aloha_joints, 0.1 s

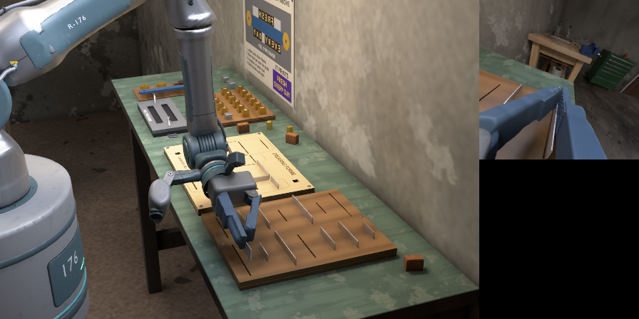R joints -39 60 118 -76 74 -6, 463 53 51, 41 -87 -29, -89 -44 7, 1. Torso joints 268. Base. Camera 586 -912 651, -12 90 -42, 99 11 -3
[-0.682, 1.042, 2.063, -1.319, 1.288, -0.106, 0.01, 0.268, 0.000, 0.000, 0.000]

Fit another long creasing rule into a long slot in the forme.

[-0.777, 1.023, 2.107, -1.379, 1.282, -0.082, 0.00, 0.268, 0.000, 0.000, 0.000]
